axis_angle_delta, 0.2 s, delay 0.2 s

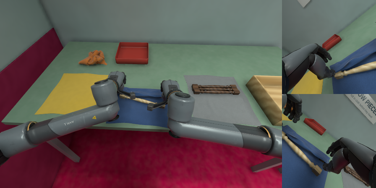R 526 -108 75, 35 -1 -94, 93 -5 35, 36, tips 17 21 123, 26 73 125, 6 73 125, -15 73 121. L 579 94 77, 35 -2 -94, -94 3 -35, 36, tips 17 -20 124, 26 -73 125, 6 -73 125, -15 -73 121. Base. Head 0 49. Camera 128 0 536, 66 0 -75, 0 -100 0

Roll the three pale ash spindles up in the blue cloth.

right position: -2.3 0.4 -1.5; rotation: -0.04 -1.00 0.00 7.1; gripper: 3.5; thumb: 0.0 0.0 0.0; index: 0.0 0.0 0.0; middle: 0.0 0.0 0.0; ring: 0.0 0.0 0.0
left position: -1.0 0.2 -1.5; rotation: -0.05 -1.00 0.00 7.4; gripper: 3.6; thumb: 0.0 0.0 0.0; index: 0.0 0.0 0.0; ring: 0.0 0.0 0.0
base: 0.0 0.0 0.0
head: 0.1 -0.1
